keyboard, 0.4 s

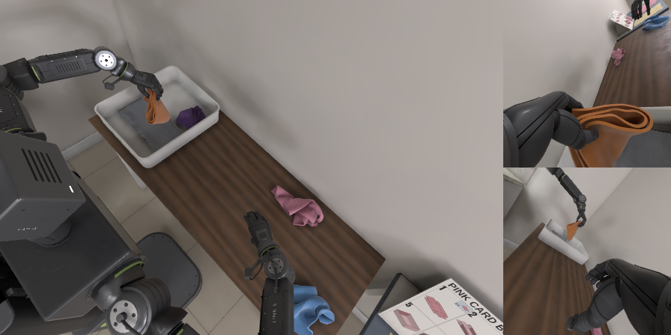R 101 838 202, -13 93 35, -31 -37 88, 64, tips 13 1 104, 17 78 105, 4 78 105, -10 78 102, -23 78 90. L -273 797 682, 17 99 1, -99 17 -1, 8, tips 15 -29 104, 17 -50 105, 3 -49 104, -10 -47 103, -23 -48 92. Base. Camera 1828, 11 89 45, 99 -13 0

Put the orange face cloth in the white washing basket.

L> a61 f18 s2 j12 x8
